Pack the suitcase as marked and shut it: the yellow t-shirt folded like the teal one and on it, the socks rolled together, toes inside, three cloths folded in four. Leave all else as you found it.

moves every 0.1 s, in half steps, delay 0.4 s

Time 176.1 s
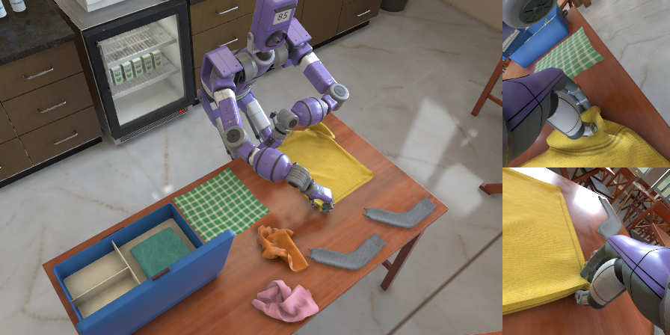C549 R580865515503600500600497499022t515528624i521565625m504563625r487563622e497821557 L524866571499600498574502567020t514471625i521436625m504436625r488436621e602828632

Rt500503500i500496500m500495500r500494500 Lt500494500i500504501m500505500r500505500
Rt500503500i500496500m500495500r500495500 Li500504500m500505500r500505500
Rt500504500i500496500m500495499r500495500 Lt500495500i500506500m500506500r500505500
Rt500504500i500496500m500494499r500496500 Lt500492499i500507499m500506499r500505500
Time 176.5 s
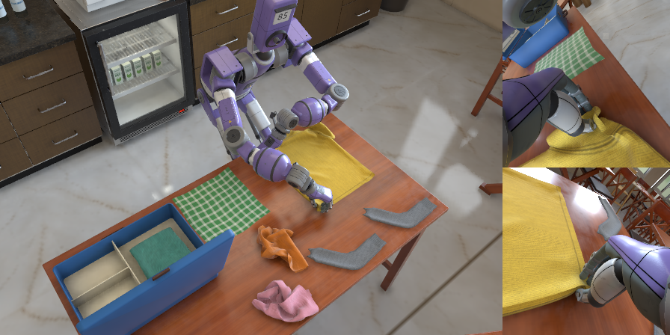C549 R580865515503600500600497499013t515531624i521560625m504557625r487555622e497821557 L524866570499600498574502567009t515466625i521440625m504442626r488442622e602828632

Rt500504500i500495500m500495500 Li500507499m500507499r500505500
Rt500504500i500495500m500496500 Lt500496499i500507499r500505500
Rt499504500i500495500 Li500507498r500503500
Rt499505500i500495499 Lt501491497i499505498
